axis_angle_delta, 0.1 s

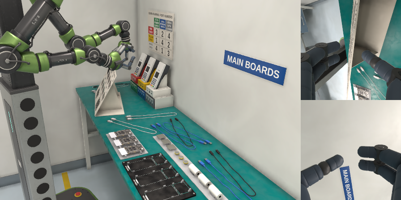R 388 -233 1265, 98 -4 19, -19 1 98, 21, tips 0 -20 129, 12 18 130, -12 18 130. L 571 228 1110, -43 24 -87, 76 -42 -49, 35, tips 0 27 145, 12 -25 146, -12 -25 146. Base. Camera -386 -1323 1557, 58 72 -38, 78 -63 0

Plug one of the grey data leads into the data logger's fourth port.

right position: -0.1 0.0 0.0; thumb: 0.0 0.0 0.0; index: 0.0 0.0 0.0; middle: 0.0 0.0 0.0
left position: -0.1 0.0 0.0; gripper: 3.6; thumb: 0.0 0.0 0.0; index: 0.0 0.0 0.0; middle: 0.0 0.0 0.0
base: 0.0 0.0 0.0
